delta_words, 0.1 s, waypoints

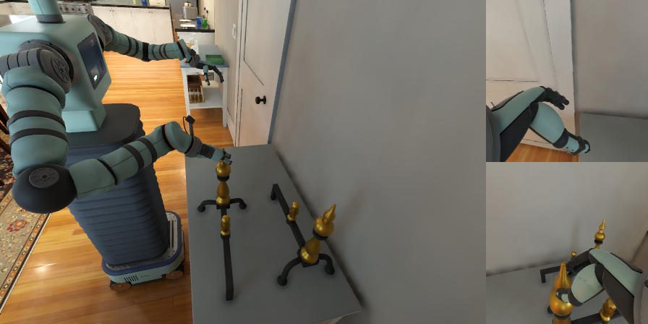R -40 476 587, 28 75 60, 90 1 -44, 22, tips 8 23 103, 20 56 106, 3 59 106. L -111 394 1072, 45 76 -47, -72 0 -69, 69, tips 13 1 104, 18 -81 106, 3 -80 106. Base. Camera 1552, 4 64 77, 100 -6 0

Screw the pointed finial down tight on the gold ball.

R up 2 near 2 cw 1 tipright 1 open 7t499496500i497504500m500504500 L near 1 open 1t500500500i500499500m500500500 B500500500
